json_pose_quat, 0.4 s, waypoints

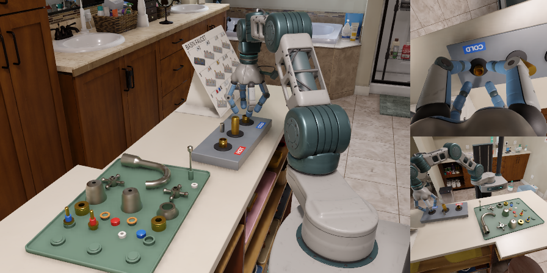R 393 -554 86, 0 0 -100, 88 48 0, 52, tips 0 -36 158, 35 0 157, 0 35 157, -36 0 158. Base. Camera 83 696 589, 31 -85 -43, -94 -34 -1
{"arm": {"position": [0.393, -0.554, 0.086], "rotation": [0.001, 0.510, 0.860, 0.001], "gripper": 0.052, "thumb": [0.000, -0.036, 0.158], "index": [0.035, 0.000, 0.157], "middle": [0.000, 0.035, 0.157], "ring": [-0.036, 0.000, 0.158]}, "base": [0.000, 0.000, 0.000]}

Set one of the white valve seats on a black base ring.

{"arm": {"position": [0.394, -0.553, 0.092], "rotation": [0.000, 0.510, 0.860, 0.002], "gripper": 0.053, "index": [0.036, 0.000, 0.157], "middle": [0.000, 0.037, 0.158], "ring": [-0.036, 0.000, 0.157]}}
